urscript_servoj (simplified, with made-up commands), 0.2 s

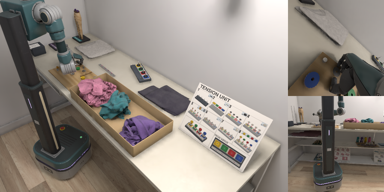R joints -1 9 -50 98 -30 -78 71, 376 25 804, -1 0 -100, 96 -29 -1, 23, tips 16 21 106, 17 73 107, 6 44 74, -10 40 66, -21 39 60. Torso joints 853. Base. Camera -909 -1329 1827, 70 39 -60, 49 -87 0
servoj([-0.0164, 0.1577, -0.8735, 1.7176, -0.5152, -1.3555, 1.2419])
rq_move(195)
set_thumb([0.016, 0.021, 0.106])
set_index([0.017, 0.073, 0.107])
set_middle([0.006, 0.044, 0.074])
set_ring([-0.010, 0.040, 0.066])
set_little([-0.021, 0.039, 0.060])
set_torso([0.853])
set_base([0.000, 0.000, 0.0000])

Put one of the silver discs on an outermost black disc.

servoj([-0.0180, 0.1594, -0.8732, 1.7159, -0.5154, -1.3517, 1.2438])
rq_move(202)
set_thumb([0.016, 0.024, 0.106])
set_index([0.017, 0.070, 0.107])
set_ring([-0.010, 0.040, 0.065])
set_little([-0.021, 0.039, 0.059])
set_base([0.000, 0.000, 0.0002])
